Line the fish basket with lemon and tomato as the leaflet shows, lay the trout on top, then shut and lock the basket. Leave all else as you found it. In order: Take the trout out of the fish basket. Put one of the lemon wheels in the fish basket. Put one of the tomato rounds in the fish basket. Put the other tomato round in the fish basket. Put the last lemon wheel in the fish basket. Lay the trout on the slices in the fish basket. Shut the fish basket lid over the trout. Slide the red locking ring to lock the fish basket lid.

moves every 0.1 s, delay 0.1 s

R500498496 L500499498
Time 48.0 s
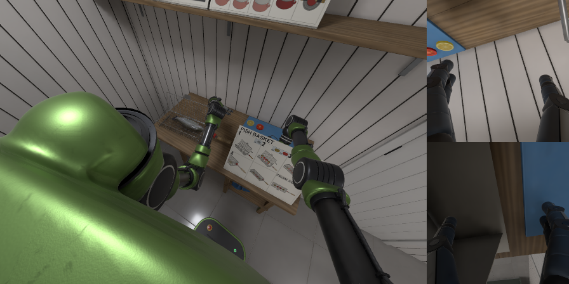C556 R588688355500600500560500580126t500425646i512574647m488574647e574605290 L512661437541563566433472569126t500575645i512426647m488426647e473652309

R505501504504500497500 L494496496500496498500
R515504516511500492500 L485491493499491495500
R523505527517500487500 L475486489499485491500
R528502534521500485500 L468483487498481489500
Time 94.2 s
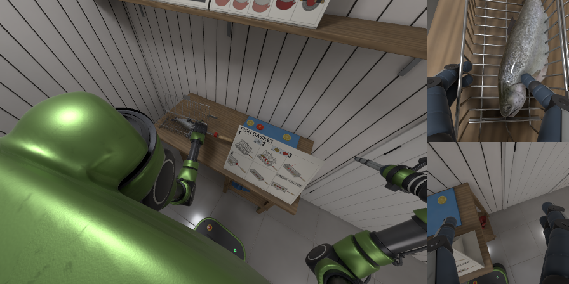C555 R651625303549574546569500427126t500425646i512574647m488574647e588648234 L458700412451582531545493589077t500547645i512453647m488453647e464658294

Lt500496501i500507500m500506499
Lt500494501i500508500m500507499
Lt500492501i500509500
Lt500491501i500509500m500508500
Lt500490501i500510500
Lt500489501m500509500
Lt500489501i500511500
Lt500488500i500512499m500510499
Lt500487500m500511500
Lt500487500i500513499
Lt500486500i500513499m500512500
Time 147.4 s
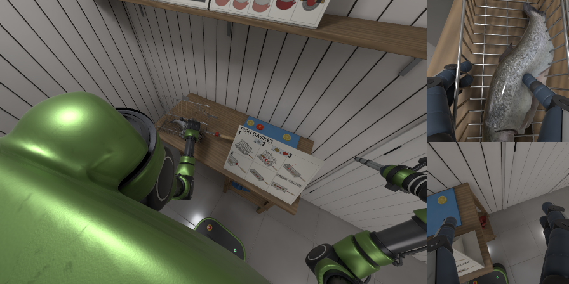C556 R651625303549574546569500427126t500425646i512574647m488574647e587648234 L445701415448582524538497592076t500546645i512453647m488454647e462657299

Lt500469494i500525497m500525497
Lt500468494i500526497m500526497
Lt500468493i500527496m500527496
Lt500467493i500528496m500528496
Li500529496
Lt500466492i500530495m500529495
Lm500530495
Lt500465491i500531495m500531495
Lt500465490i500532494m500532494
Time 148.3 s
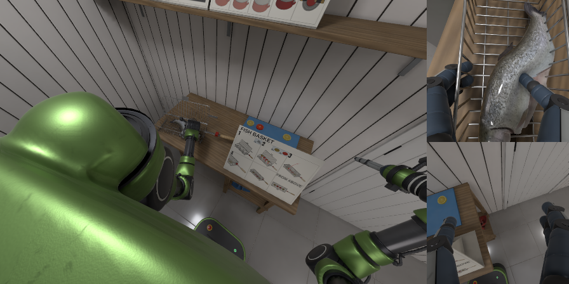C556 R651625303549574546569500427126t500425646i512574647m488574647e587648234 L445701415448582524538497593070t500541644i512454647m488455647e462657299

Lt500465490i500533494
Lt500466489i500534493m500534493
Lt500468490i500535493m500534493
hold
Li500535492m500535492
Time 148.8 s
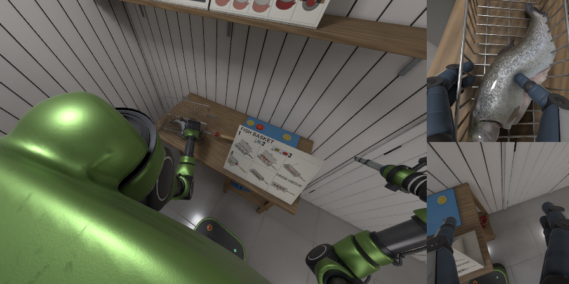C555 R651625303549574546569500427126t500425646i512574647m488574647e588648234 L445701415447582523537498593061t500534643i512456647m488456647e462657299

Lt500469490i500534492m500534492
hold
Lt500470489
Lt500470489i500535492m500535492
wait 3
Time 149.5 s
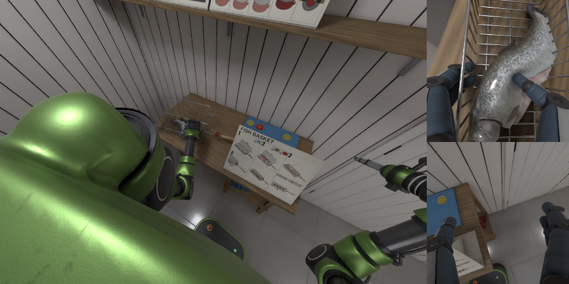C555 R651625303549574546569500427126t500425646i512574647m488574647e588648234 L445701415447582523537498593056t500531643i512458647m488458647e462657299

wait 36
Lt500470489
Lt500470489i500534491m500534491
hold
Li500534491m500534491
hold
